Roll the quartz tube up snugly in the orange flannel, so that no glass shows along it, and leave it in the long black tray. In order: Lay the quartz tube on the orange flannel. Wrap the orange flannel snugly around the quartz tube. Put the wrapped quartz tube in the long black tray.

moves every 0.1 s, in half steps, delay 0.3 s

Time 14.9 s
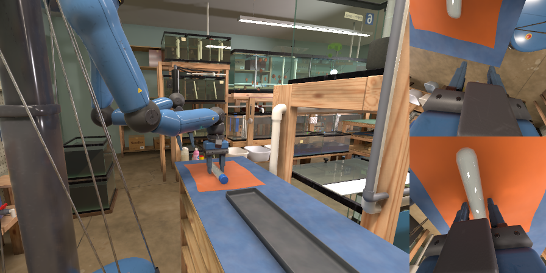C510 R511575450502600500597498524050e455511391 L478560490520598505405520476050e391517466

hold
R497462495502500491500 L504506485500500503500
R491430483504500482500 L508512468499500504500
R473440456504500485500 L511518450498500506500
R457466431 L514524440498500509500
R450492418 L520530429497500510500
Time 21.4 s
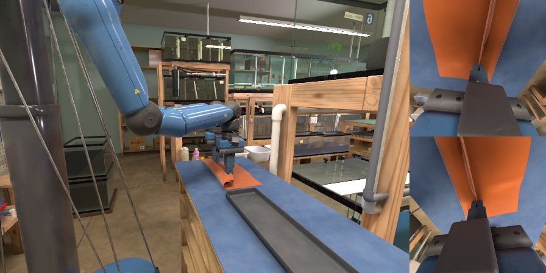C510 R522569432500600500597500524002e458512385 L512569471500600500403500476002e432513470

R500500500500500500511 L500500500500500500511
hold
hold
hold
hold
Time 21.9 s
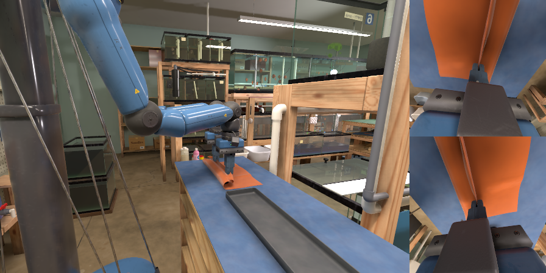C510 R522569432500600500597500524002e458512385 L513569471500600500403500476002e432512470

hold
R504500501500500500516 L504500501500500500516
R528496507 L528498507
R553496514500500500520 L553498514499500502520
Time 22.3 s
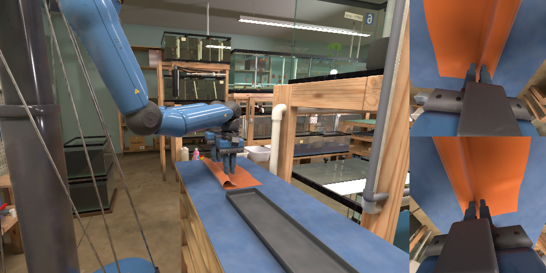C510 R522569432500600500597500524013e458512385 L512569471500600500403500476013e432512470

R572496518 L572496518
R576500519500500500507 L576498519500500500507
R570506517 L570506517
R556512513 L557512514
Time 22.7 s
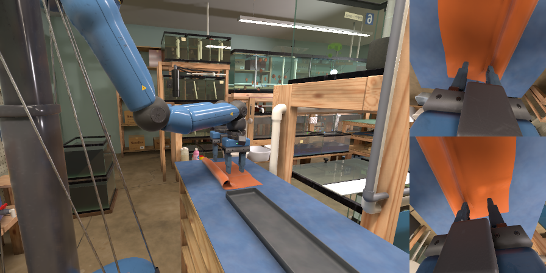C510 R530569434500600500597500524047e463509388 L520569473500600500403500476047e439510470

R531508506 L532508508
R509500502 L510500503
hold
R497498500
